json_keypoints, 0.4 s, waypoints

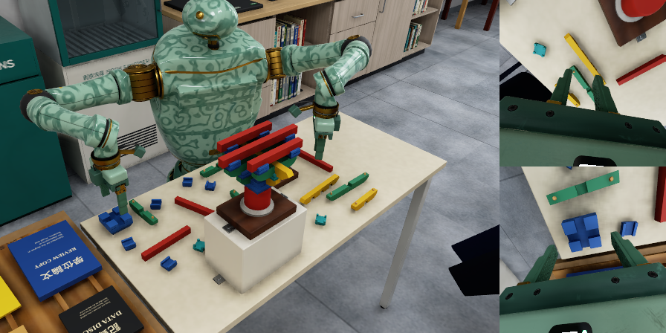R 476 -405 888, -1 0 -100, 95 32 -1, 86. L 565 160 966, -1 0 -100, -88 47 0, 34. Base. Camera 1439 -469 1642, -74 35 -57, 41 91 3
{"right": {"points": [477.8, -405.4, 1008.0, 425.8, -422.2, 888.8, 526.3, -388.6, 887.3]}, "left": {"points": [566.3, 160.4, 1085.6, 541.8, 172.4, 965.7, 589.2, 147.2, 965.5]}, "base": [0.0, 0.0, 0.000]}

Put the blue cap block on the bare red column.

{"right": {"points": [479.7, -409.3, 978.6, 428.0, -427.7, 859.4, 528.0, -392.6, 857.8]}, "left": {"points": [598.4, 215.6, 1066.8, 571.3, 221.5, 947.0, 623.8, 210.4, 946.6]}, "base": [0.2, 0.1, -0.001]}
